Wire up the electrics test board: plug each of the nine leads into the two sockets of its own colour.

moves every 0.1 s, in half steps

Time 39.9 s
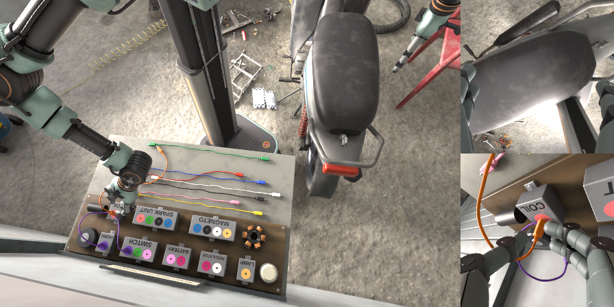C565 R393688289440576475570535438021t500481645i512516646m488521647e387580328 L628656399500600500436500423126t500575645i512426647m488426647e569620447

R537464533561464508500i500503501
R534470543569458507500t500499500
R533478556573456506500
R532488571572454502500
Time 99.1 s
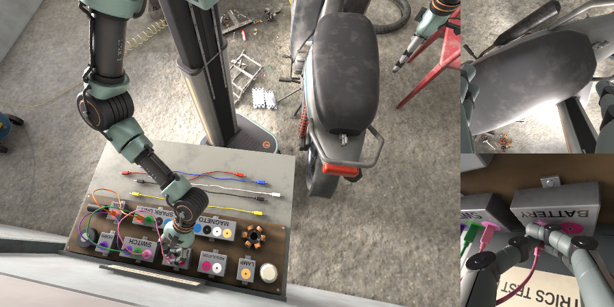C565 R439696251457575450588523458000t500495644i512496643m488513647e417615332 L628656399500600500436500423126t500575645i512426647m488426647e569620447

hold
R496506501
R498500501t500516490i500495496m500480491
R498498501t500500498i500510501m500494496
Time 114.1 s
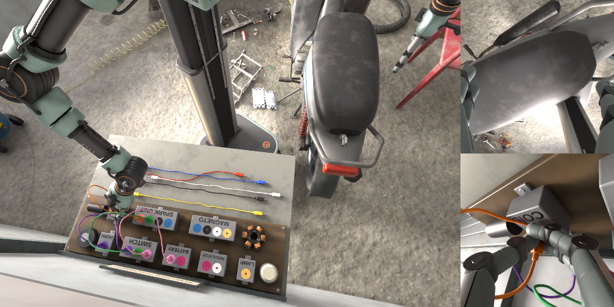C565 R387697286442576470568525431000t500494643i512497643m488513646e388588336 L628656399500600500436500423126t500575645i512426647m488426647e569620447

R499500503t500509495i500500498m500488495
R498498501t500496501i500513502m500498499
R498496501t500491502i500517503m500502500
R500492500502500499500t500490503
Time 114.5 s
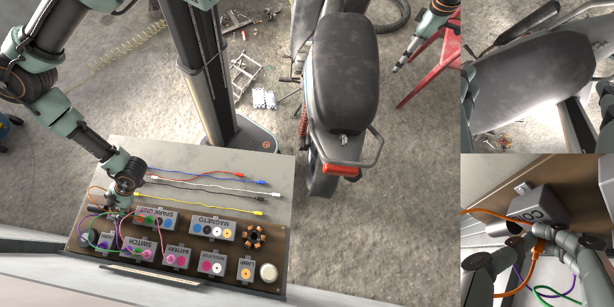C565 R387696285442576470568525431002t500490644i512505644m488514646e388587335 L628656399500600500436500423126t500575645i512426647m488426647e569620447

R501488502504500499500i500511503
R502490499t500497501i500509502
R500494500t500501500i500504501
Rt500501500i500501500
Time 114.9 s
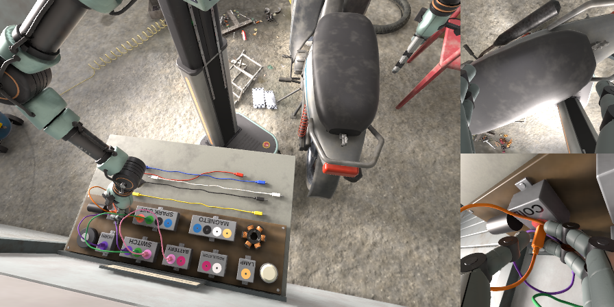C565 R387695285443577472568526432015t500483646i512516647m488515646e387584333 L628656398500600500436500423126t500575645i512426647m488426647e569620447

Ri500499500
hold
Rt500505500i500495500m500495500
Ri500495500
Rt500505500i500495500
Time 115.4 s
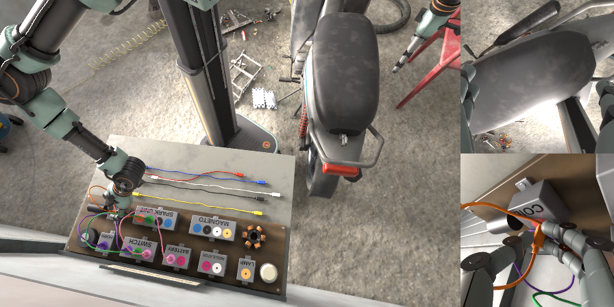C565 R387695285443577472568526432008t500487646i512513647m488513647e387584333 L628656399500600500436500423126t500575645i512426647m488426647e569620447

Rt500505500i500495500m500501500
Rt500501500i500495500
Ri500495500
Ri500494500
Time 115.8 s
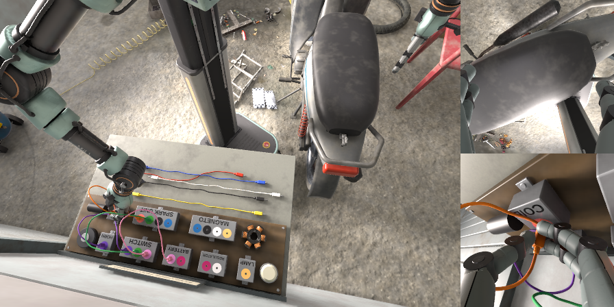C565 R387695285443577472568526432005t500489646i512508647m488514647e387584333 L628656399500600500436500423126t500575645i512426647m488426647e569620447

Ri500494500
Ri500494500
Rt500509496i500494497m500493498
Rt500520490i500486492m500484494
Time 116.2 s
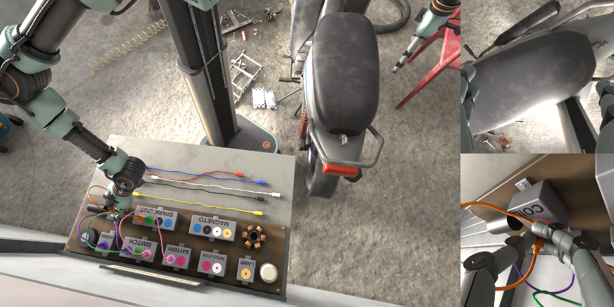C565 R387695285443577472568526432001t500490646i512502647m488514647e387584333 L628656399500600500436500423126t500575645i512426647m488426647e569620447

Rt500526485i500482489m500479491
Rt500519490i500488493m500483493
Rt500512494i500494497m500488495
Rt500511495i500495498
hold
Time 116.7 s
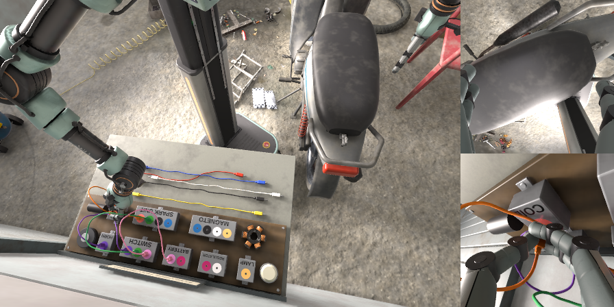C565 R387695285443577472568526432000t500493644i512499645m488514647e387584333 L628656399500600500436500423126t500575645i512426647m488426647e569620447

hold
hold
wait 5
R499502503
R497506503
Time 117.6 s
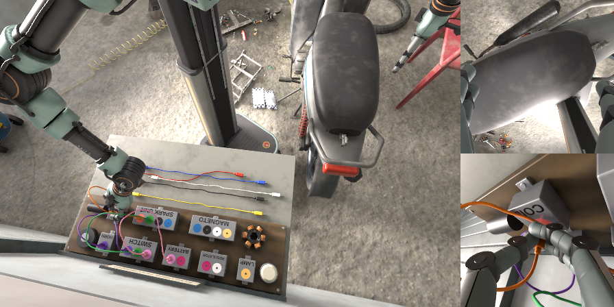C565 R387695285443577472568526432000t500493645i512499645m488514647e387585333 L628656399500600500436500423126t500575645i512426647m488426647e569620447

R497510503t500513494i500493496m500487495
R497512503t500516492i500491495m500485494
R496512501t500519490i500489494m500483493
R495514504502500499500t500521488i500487493m500481492
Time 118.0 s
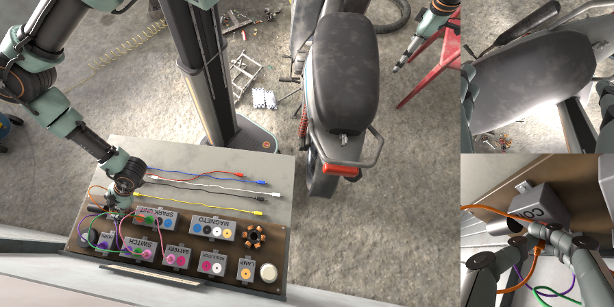C565 R387696285442576471568526432000t500493644i512499645m488513646e388587334 L628656399500600500436500423126t500575645i512426647m488426647e569620447

Rt500523486i500485491m500479491
Rt500525484i500484490m500477489
hold
hold
R499506503t500523486i500487491m500478490
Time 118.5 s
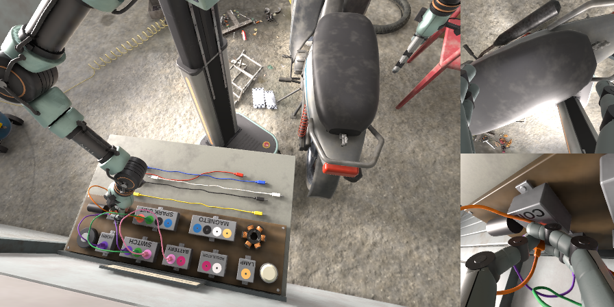C565 R387696285442576471568526432000t500494644i512497644m488513646e388587335 L628656399499600500436500423126t500575645i512426647m488426647e569620447

R499500503t500511493i500498497m500487495
R499498503t500494500i500514502m500500499
R501498502t500486501i500517502m500506500
R501494504t500484502i500519503m500506500
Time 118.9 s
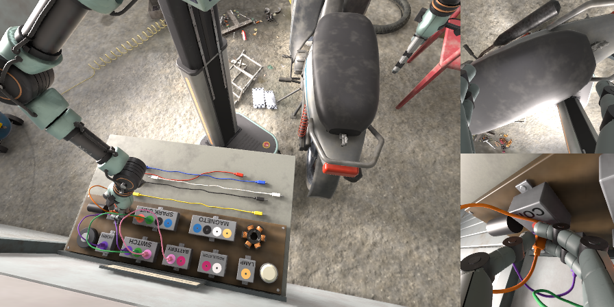C565 R387696285442577472568526432008t500486644i512506644m488516646e387586334 L627656398500600500436500423126t500575645i512426647m488426647e569620447

R505490507i500516503m500507501
R512482515t500496501i500515503m500503501
R519474527i500512502
R535464540i500504500
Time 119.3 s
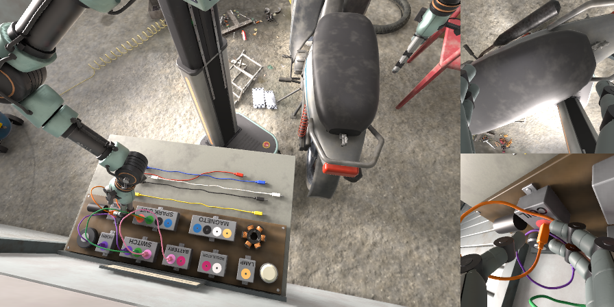C565 R390692289442577472568526432026t500479645i512522647m488520647e386582332 L628656398500600500436500423126t500575645i512426647m488426647e569620447

R553456552501502502500i500499500
R573452561502504499500i500497500m500499500
R591454563502502493500i500497500m500499499
R602460559502500484500
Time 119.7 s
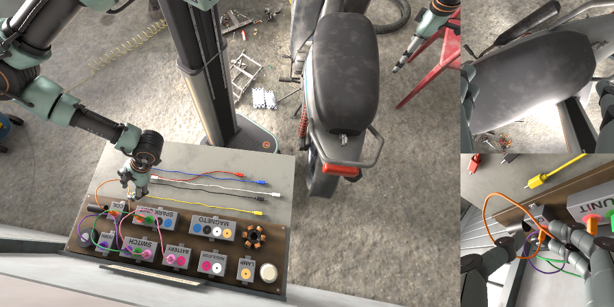C565 R407682301445579473568525431024t500479646i512520647m488519647e385580332 L628656399500600500436500423126t500575645i512426647m488426647e569620447

R608468552503498475500
R612474544507496467500
R614480539508496460500
R613486531509496456500
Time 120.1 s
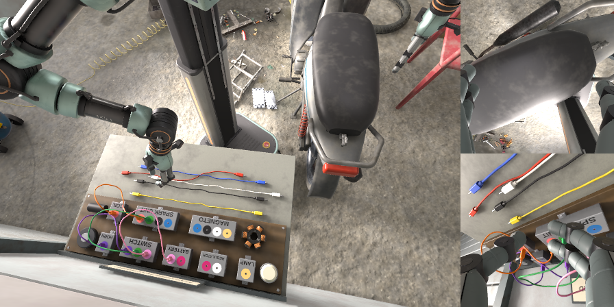C565 R431678310467591476574510434023t500479646i512520647m488519646e385580333 L628656399500600500436500423126t500575645i512426647m488426647e569620447

R616490523510496449500
R617496514511498446500
R619500507514500443500
R618504499515502440500
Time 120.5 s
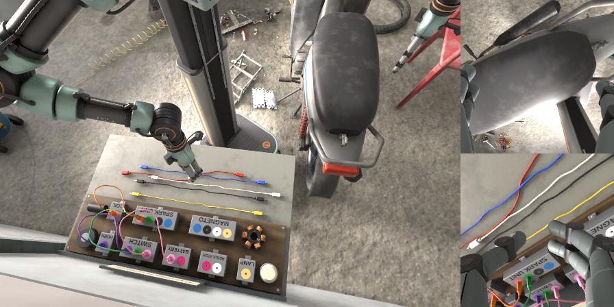C565 R457677312504599484574486434023t500479646i512520647m488519646e387578326 L628656399500600500436500423126t500575645i512426647m488426647e569620447

R619508490517504440500
R617516480517508440500
R615520475518514441500
R611528470517520444500
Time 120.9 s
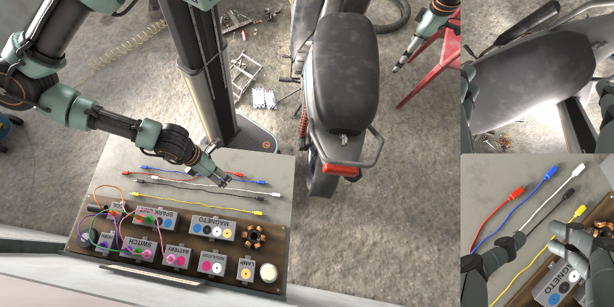C565 R479680308539592493561468428023t500479646i512520647m488519646e389587331 L628656398500600500436500423126t500575645i512426647m488426647e569620447

R609538466517524444500
R602552464516532447500
R588560466515536456500
R565568474512536465500
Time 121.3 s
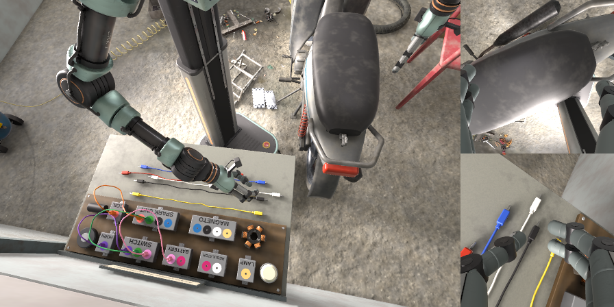C565 R504691300570570489526460412023t500479646i512520647m488519646e404611347 L628656399500600500436500423126t500575645i512426647m488426647e569620447

R539564485508532476500
R517552495505522485500
R506534500502512493500
R498518501
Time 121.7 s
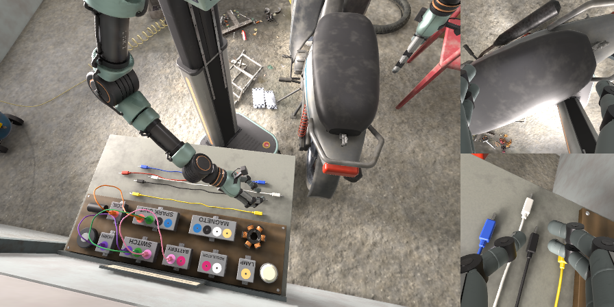C565 R508701298575564481510461408023t500479646i512520647m488519646e415619354 L628656399500600500436500423126t500575645i512426647m488426647e569620447

R498506501
hold
hold
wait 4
R498500501
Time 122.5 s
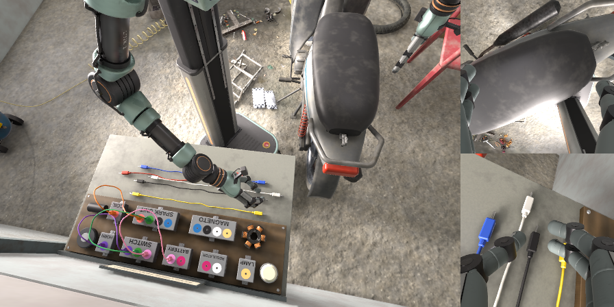C565 R507702298575564481510461408023t500479646i512520647m488519646e416620354 L628656399500600500436500423126t500575645i512426647m488426647e569620447

hold
R498498501
R498498501
R498504501t500505500i500495500m500496501
R498516501498498501500
R498522501t500505500i500495500m500496500
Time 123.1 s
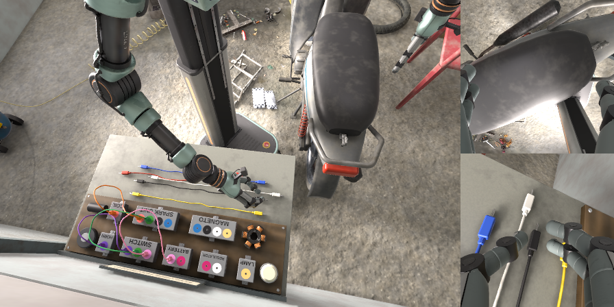C565 R507703298575564481510461409017t500482646i512517647m488517647e416620354 L628656399500600500436500423126t500575645i512426647m488426647e569620447

R498520501500498500500t500505500i500495500m500494500
R499512503500498500500t500505500i500495500m500494500
R499508503t500505500i500495500
Rt500505500i500495500m500494500
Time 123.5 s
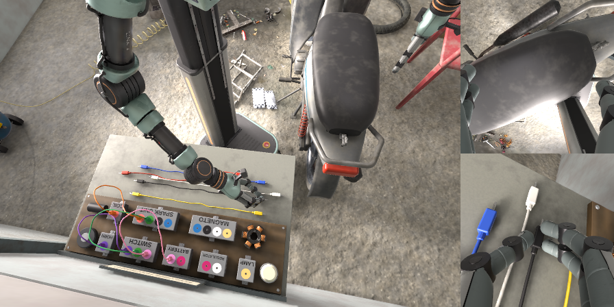C565 R507706298575564482511461409007t500488645i512512647m488512647e419621354 L628656399500600500436500423126t500575645i512426647m488426647e569620447

R498504501t500499500i500495500m500499499
Ri500494500
Ri500494500
Ri500494499
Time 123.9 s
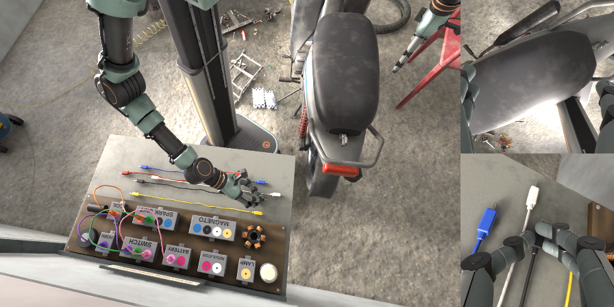C565 R507706298575564482511461409003t500489645i512505647m488513647e419621354 L628656399500600500436500423126t500575645i512426647m488426647e569620447

Rt500499500i500499499
Rt500510496i500493496m500490496
Rt500520490i500486492m500482492
Rt500526485i500481489m500476489
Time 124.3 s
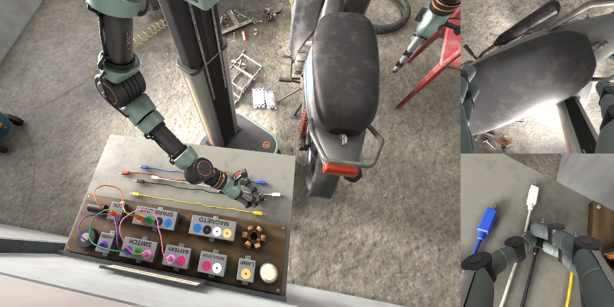C565 R507707298575564482512461409000t500491644i512501645m488512647e419621354 L628656399500600500436500423126t500575645i512426647m488426647e569620447

hold
hold
Rm500476488
R498492501
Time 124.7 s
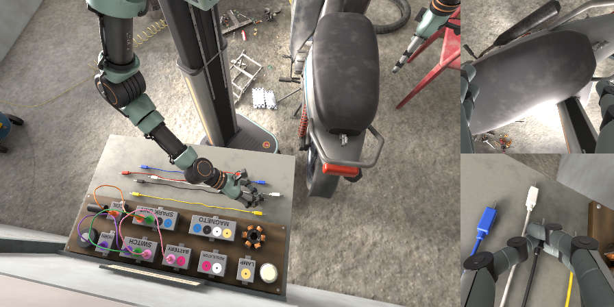C565 R507707298575564482512460409000t500494643i512497643m488513647e419621354 L628656399500600500436500423126t500575645i512426647m488426647e569620447

R496474500498498501500
R490452497492488507500
R481434495481472518500
R461424487473460530500
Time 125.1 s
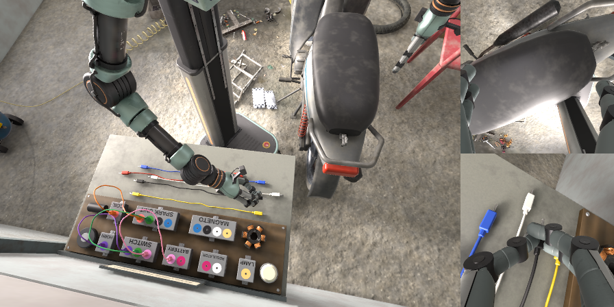C565 R505698297572568484523456413000t500494643i512497643m488513647e412617351 L628656399500600500436500423126t500575645i512426647m488426647e569620447

R433422481467456541500
R409434476463462549500
R394454475465470552500
R389472479467480554500
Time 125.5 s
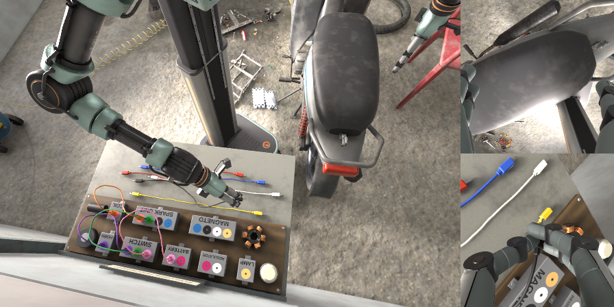C565 R487686293550585483560452436000t500494643i512497643m488513647e396599336 L628656399500600500436500423126t500575645i512426647m488426647e569620447

R385482485471486557500
R385490491475492557500
R385496498478494558500
R384502500481496561500
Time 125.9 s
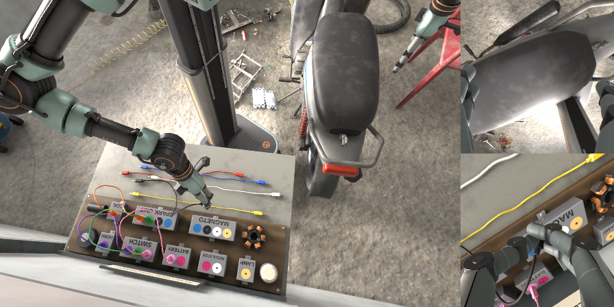C565 R463684290515594469581471449000t500494643i512497643m488513647e390585328 L628656399500600500436500423126t500575645i512426647m488426647e569620447

R383504503484498562500
R386508500485496562500
R389514490485494562500
R403518478488492556500
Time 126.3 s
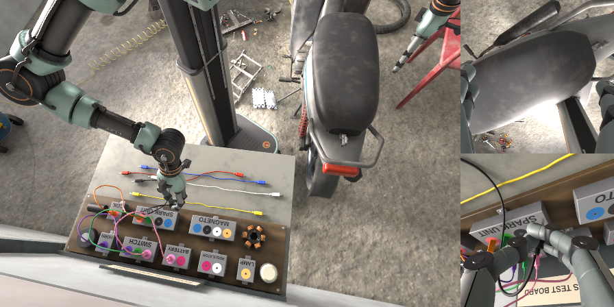C565 R438685289475587458589504454000t500494643i512497643m488513647e390592338 L628656399500600500436500423126t500575645i512426647m488426647e569620447

R430518465490490547500
R454516460493492533500
R474512465495494519500
R489508477
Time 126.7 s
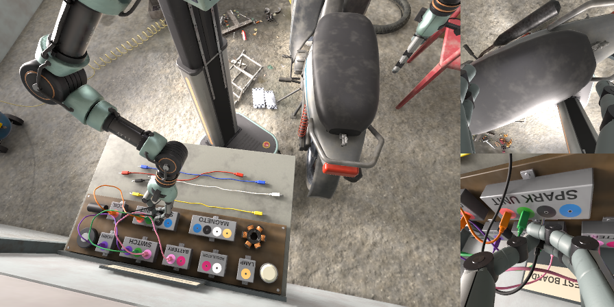C565 R426688281457576452588523459000t500494643i512497643m488513647e394600343 L628656399500600500436500423126t500575645i512426647m488426647e569620447

R495504493499500503500
R498498501
hold
R501498502
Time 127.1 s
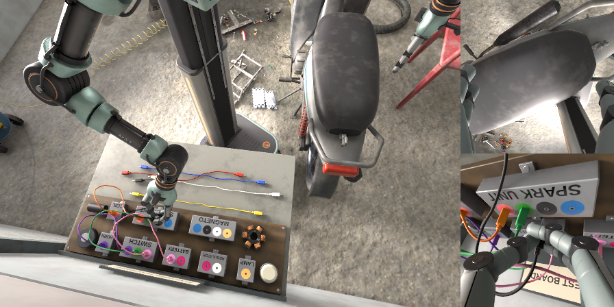C565 R426688279456576452588524458000t500494643i512497643m488513647e395601343 L628656399500600500436500423126t500575645i512426647m488426647e569620447

hold
hold
R501500502
hold
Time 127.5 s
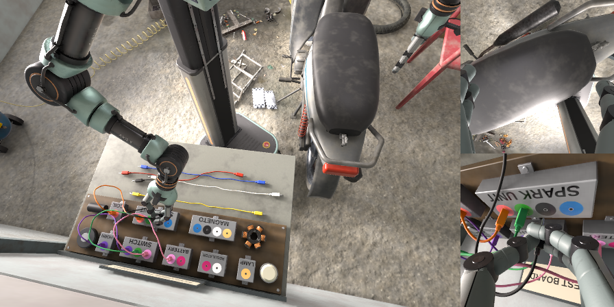C565 R426689280456576452588524458000t500494643i512497643m488513647e395601343 L628656399500600500436500423126t500575645i512426647m488426647e569620447

hold
hold
R499500503
R499504503501500497500
R499508503500500496500
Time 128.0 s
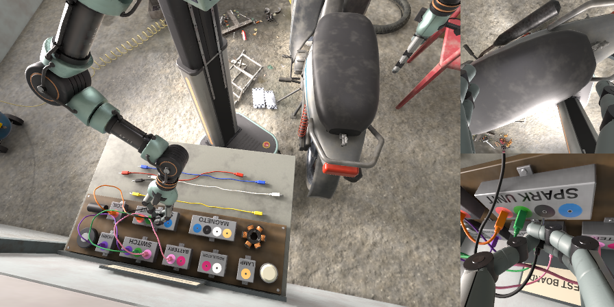C565 R426689280457576452588524459000t500494643i512497643m488513647e395601343 L628656399500600500436500423126t500575645i512426647m488426647e569620447

R497508503
R497508503
R499506503
R501506502
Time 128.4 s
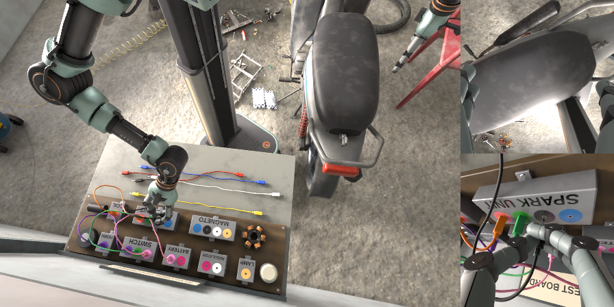C565 R426691280458577452588523459000t500494643i512497643m488513647e396602344 L628656399500600500436500423126t500575645i512426647m488426647e569620447

R501506502
R499508503
R498508501
R498506501
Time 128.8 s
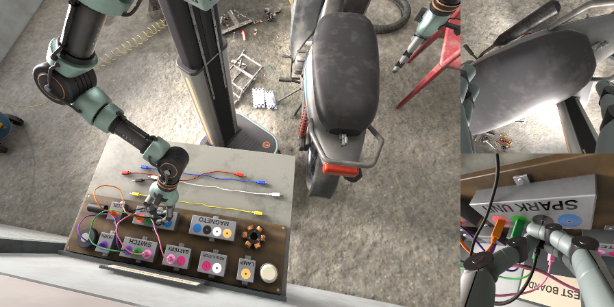C565 R426693280457577452588523459000t500494643i512497643m488513647e397604345 L628656399500600500436500423126t500575645i512426647m488426647e569620447

hold
hold
R499502503
R499504503
R498508501
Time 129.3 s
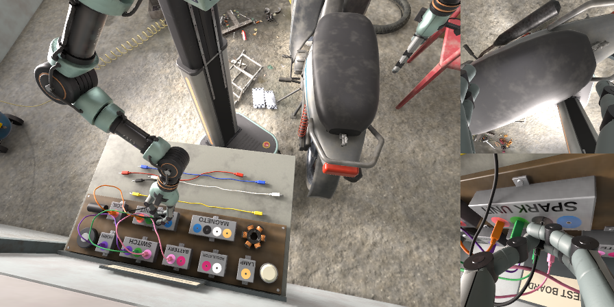C565 R426693280457577452588523459000t500494643i512497643m488513647e397604346 L628656399500600500436500423126t500575645i512426647m488426647e569620447

R496510501
R496510501
R494510502
R494512502
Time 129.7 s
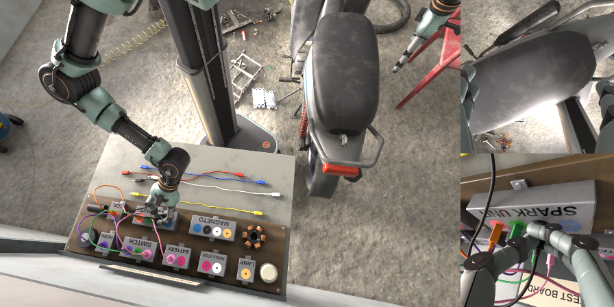C565 R426695280457576451588523459000t500494643i512497643m488513647e398605346 L628656399500600500436500423126t500575645i512426647m488426647e569620447

R494514502
R494516500
R492516501
hold
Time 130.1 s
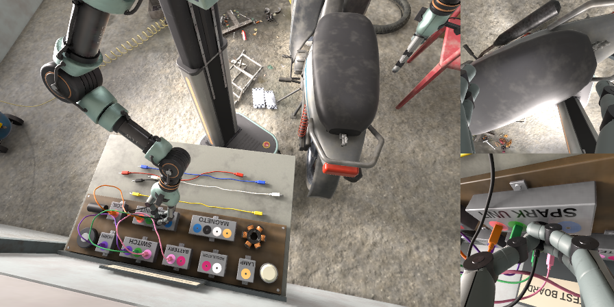C565 R426695280457576451588523459000t500494643i512497643m488512646e398606347 L628656399499600500436500423126t500575645i512426647m488426647e569620447

hold
R492514501505500496500
R491514499510500492500
R491514499511500489500
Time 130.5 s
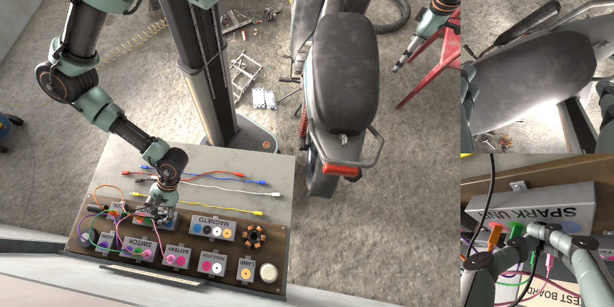C565 R426695280460578453589521460000t500494642i512497643m488512646e397604345 L628656399499600500436500423126t500575645i512426647m488426647e569620447

R491518499
R494518500
R494516502
R494518502
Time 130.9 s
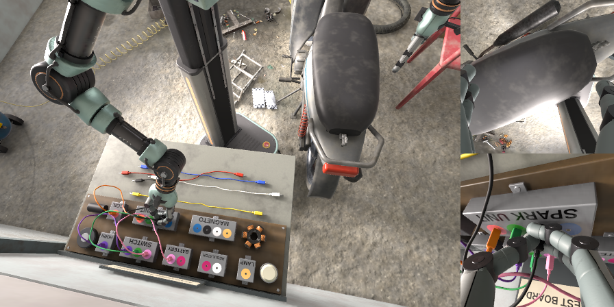C565 R426696279462580453590520460000t500494642i512497643m488512646e396603344 L628656399500600500436500423126t500575645i512426647m488426647e569620447

hold
R493518503504502499500
hold
hold
R496508501t500511494i500493496m500487495
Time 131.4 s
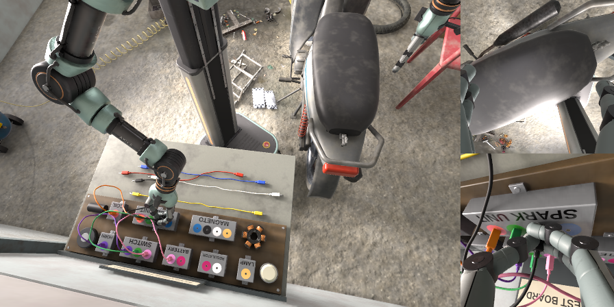C565 R426696280462580453589520460000t500494642i512497643m488512646e396603344 L628656399499600500436500423126t500575645i512426647m488426647e569620447

R498502501t500500501i500499500m500499500
R498500501t500499500i500501500m500501500
R498498501t500498500i500503500m500503500
R501496502t500497499i500504499m500503499
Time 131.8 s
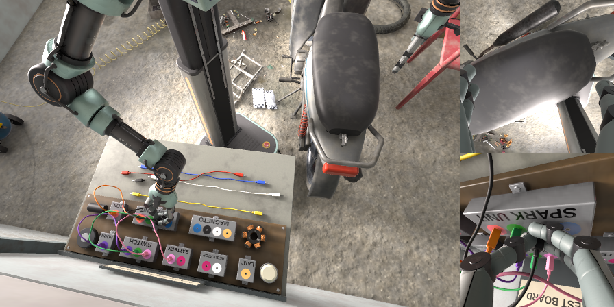C565 R426696279462580455589520460000t500491643i512500644m488515647e396602343 L628656398500600500436500423126t500575645i512426647m488426647e569620447

R505490507t500492501i500513501m500508500
R510478513t500492502i500517502m500508500
R515468522503498501500t500493502i500515503m500504501
R518462534512490508500t500495501i500510502m500499500
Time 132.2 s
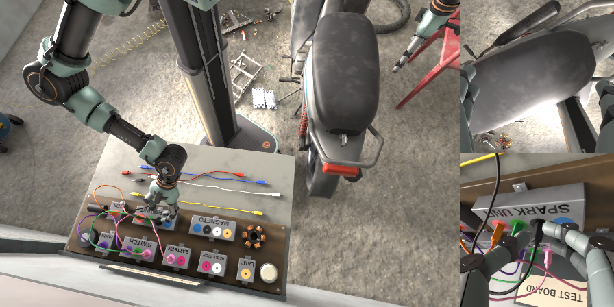C565 R428692282462581455589520460017t500483645i512514645m488522646e394600343 L628656399500600500436500423126t500575645i512426647m488426647e569620447

R518460540523480519500m500498500
R513462549538464530500t500498501
R508466553551452536500i500502500
R497474559557446540500
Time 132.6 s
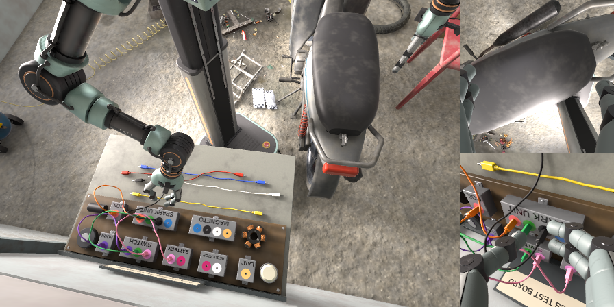C565 R431684293454583468588547497022t500480646i512519646m488520647e394599342 L628656399500600500436500423126t500575645i512426647m488426647e569620447

R489480565557444540500
R476488572557442540500
R466494573558442539500
R454502569560442537500
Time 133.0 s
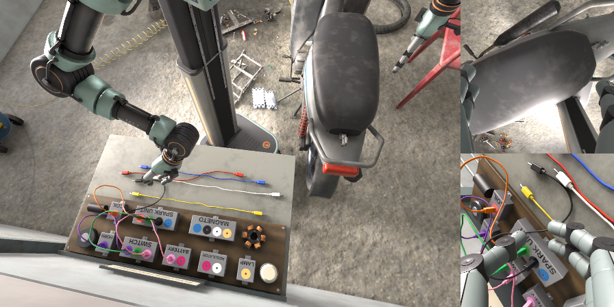C565 R426682308442579481562559552023t500480646i512519646m488520647e395602350 L628656399500600500436500423126t500575645i512426647m488426647e569620447

R442506561559444535500
R428514541562446532500
R421522518567448528500
R422534498572452525500
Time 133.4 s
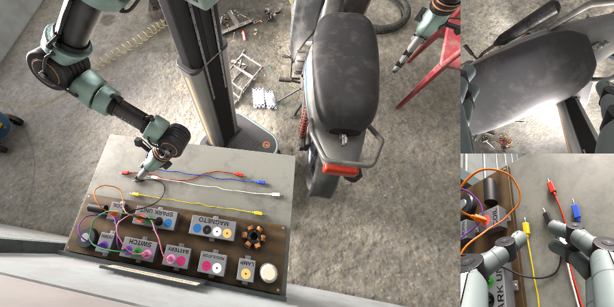C565 R410685315431572491522533592023t500480646i512519646m488520647e393600353 L628656399500600500436500423126t500575645i512426647m488426647e569620447

R436544484572458519500
R456552481573464512500
R472554483574468508500
R484550491567474502500
